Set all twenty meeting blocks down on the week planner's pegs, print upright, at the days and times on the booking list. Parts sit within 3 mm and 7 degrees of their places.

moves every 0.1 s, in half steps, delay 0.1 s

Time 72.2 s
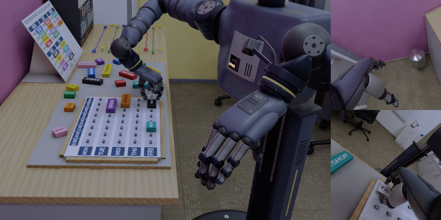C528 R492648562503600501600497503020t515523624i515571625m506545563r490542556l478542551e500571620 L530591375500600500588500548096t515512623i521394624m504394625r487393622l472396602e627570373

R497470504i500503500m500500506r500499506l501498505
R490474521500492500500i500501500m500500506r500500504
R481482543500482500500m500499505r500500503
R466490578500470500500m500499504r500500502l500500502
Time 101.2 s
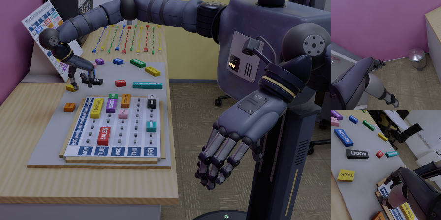C528 R426641568500600499583500556022t515521624i515573625m507544574r490539565l479539559e470572590 L530591375500600500588500548096t515512623i521394624m504394625r487393622l472396602e626570373

R439514587501448502500
R451520572501458502500
R465522551501468502500
R480514526501482502500
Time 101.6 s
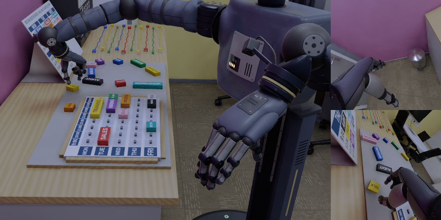C528 R414643586501600499558500582022t515521624i515573625m507544574r490540566l479539559e470572591 L530591375500600500588500548096t515512623i521394624m504394625r487393622l472396602e626570373

hold
hold
hold
R500516500t500496500i500504500
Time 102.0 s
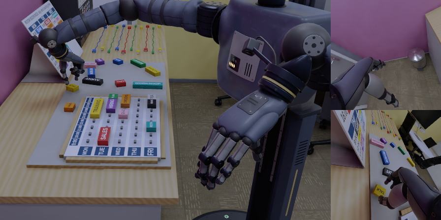C528 R411645589500600499551500586022t515521624i515573625m507544574r490540566l479539559e471573591 L531591375500600500588500548096t515512623i521394624m504394625r487393622l472396602e626570373

R500530500
R499532498
R500526500t500498500
R500514500501500502500
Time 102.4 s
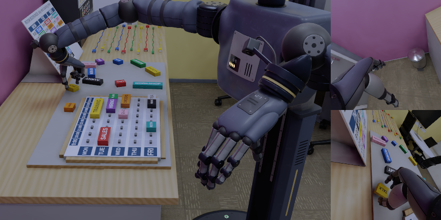C528 R411650589500600500551500586028t515517624i515576625m507544574r490540566l479539559e470575589 L530591375500600500588500548096t515512623i521394624m504394625r487393622l472396602e626570373

hold
hold
hold
Rt500509500i500492500
Rt500512500i500488500
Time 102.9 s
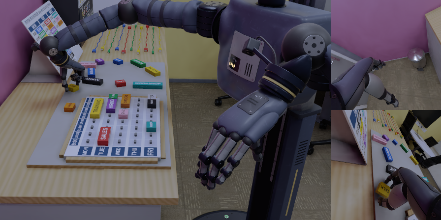C528 R411652589500600500551500586029t515516624i515577625m507544574r490540566l479539559e470576589 L531591375500600500588500548096t515512623i521394624m504394625r487393622l472396602e626570373

Rt500502500i500497500
Rt501505499i501495499r500500499
Rt501510498i501490498m500500497r500500497l500500497
Rt501515497i502486497l501500497
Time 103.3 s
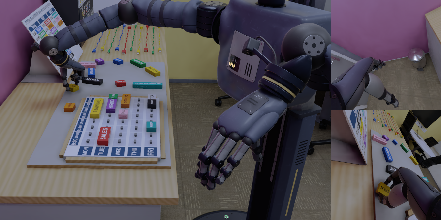C528 R411652589500600500551500586018t515524624i515569625m507544574r490540566l479539559e470576589 L531591375500600500588500548096t515512623i521394624m504394625r487393622l472396602e626570373

R500488500m500500497r500500497
R500464500t501514497i502486496m500500497r500500497l501501498
R510454493500504500500m500500497l500500498
R525464478500510500500m500500497r500500497l500500498
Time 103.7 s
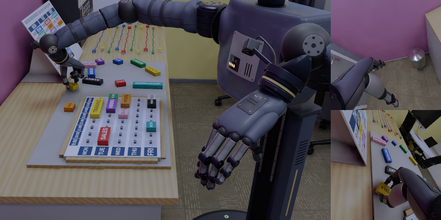C528 R411649589500600500551500586015t515526624i516568625m507544570r490540562l479540556e470574590 L530591375500600500588500548096t515512623i521394624m504394625r487393622l472396602e626570373

R546474454500520500500m500500497l500500498
R574474429499530498500m500500497r500501497l500501498
R589478414499536498500e509490518
R593488410500538500500m500500497l500501498e505494511
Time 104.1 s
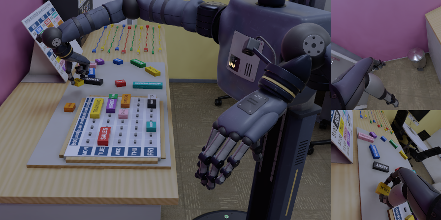C528 R421642579500600500563500578015t515525624i516567625m507544566r490540559l479540553e473572594 L530591375500600500588500548096t515512623i521394624m504394625r487393622l472396602e626570373

R595498409499540498500m500501498r500501499e501502506
R595502409499540498500e499506503
R593500410499540498500e497504499
R595500409498540496500r499501499l500501500e496502496
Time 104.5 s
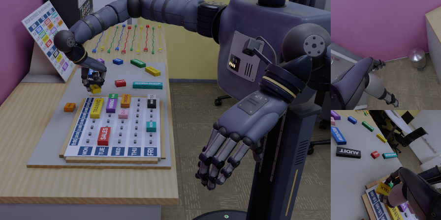C528 R441640559499600501583501556016t515525624i516567625m507545563r490542557l478541551e474571596 L531591375500600500588500548096t515512623i521394624m504394625r487393622l472396602e626570373

R595500409498538496500e494502492
R595502409497538499500e493504490
R595504409497540499500e491504487
R595506409499540498500
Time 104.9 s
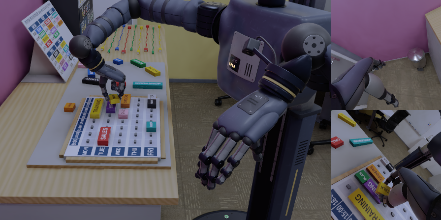C528 R462640539499600501595501531016t515525624i516567625m507545563r490542556l478542551e473572594 L531591375500600500588500548096t515512623i521394624m504394625r487393622l472396602e626571373

R584508419499536498500
R565510438496528497500
R539508462496516497500
R516504483497508499500
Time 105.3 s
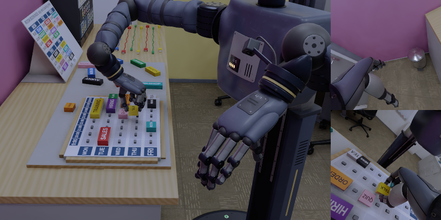C528 R479642522500600501600500505016t515525624i516567625m507545563r490542556l478542551e470573590 L531591375500600500588500548096t515512623i521394624m504394625r487393622l472396602e626571373

hold
hold
R500508500
R498514501500502500500
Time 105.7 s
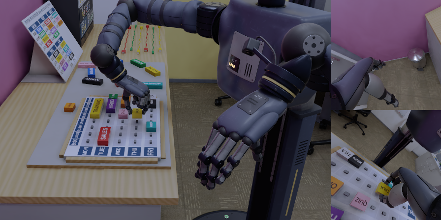C528 R481642520500600500600500502016t515525624i516567625m507545563r490542556l478542551e470574589 L530591375500600500588500548096t515512623i521394624m504394625r487393622l472396602e626571373

R498520501
R500524500
R500522500
R499516498t502515496r500501499
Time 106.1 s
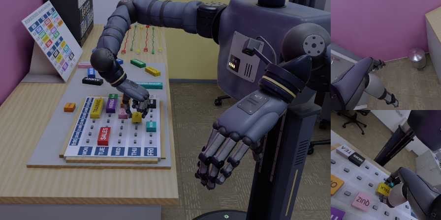C528 R481646520500600500600500501016t515525624i516567625m507545563r490542556l478542551e469575589 L530591375500600500588500548096t515512623i521394624m504394625r487393622l472396602e626571373

R500510500
hold
hold
Rt502511498i501490498
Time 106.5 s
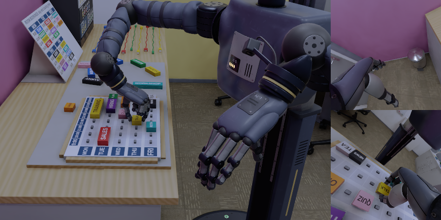C528 R481649520500600500600500501017t515525624i515568625m507545563r490543556l478542551e469576588 L531591375500600500588500548096t515512623i521394624m504394625r487393622l472396602e626571373

R500502500t500504499i500497499
Rt500499500i500501500
R500500500t500498500i500502500
R500492500t500497500i500503500
R500484500t500496500i500504500
R500474500t500493500i500506500m500499505r500498504l501498503
R499470503500498500500i500505500m500498507l500499503
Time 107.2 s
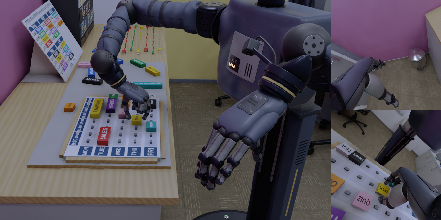C528 R481646520500600500600500501023t515521624i515572625m507545563r490543556l478542551e469576588 L530591375500600500588500548096t515512623i521394624m504394625r487393622l472396602e626571373

R496474518500488500500m500499507r500498507l500499504
R489482539500474500500m500500506r500500504
R479490573500454500500i500501500r500500504
R472496599500434500500l500500502e521486537
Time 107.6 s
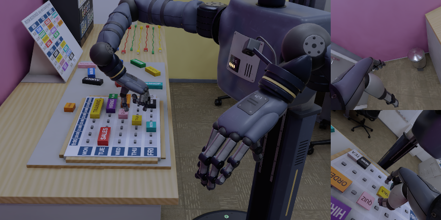C528 R479641526500600500599500516028t515516624i515576625m507543572r490541563l478540556e471574591 L531591375500600500588500548096t515512623i521394624m504394625r487393622l472396602e626571373

R468498610502426499500m499500501r500500502
R467498611502426499500r500500502
R468500610503426501500m500500501l501500501
R468502610503426501500r500499501
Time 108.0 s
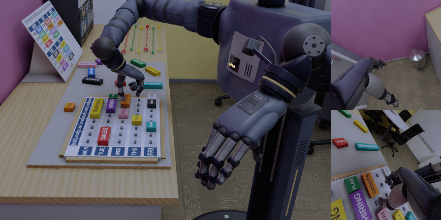C528 R473641550500600499576501565029t515516624i515577625m506543574r490541566l478540557e478572601 L530591375500600500588500548096t515512623i521394624m504394625r487393622l472396602e626571373

R468500613503426501500
R468500613503426501500l500499501
R469500612501426502500
R469502612501426502500
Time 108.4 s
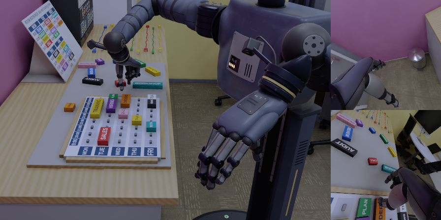C528 R466641575500600499530501595029t515516624i515577625m506543574r490540566l478540559e492573615 L530591375500600500588500548096t515512623i521394624m504394625r487393622l472396602e626571373

R468508610501426502500l501500501
R469514608501428502500e623500548
R475516589504440503500e601500532 Le501496502
R482518563504458503500e570498518
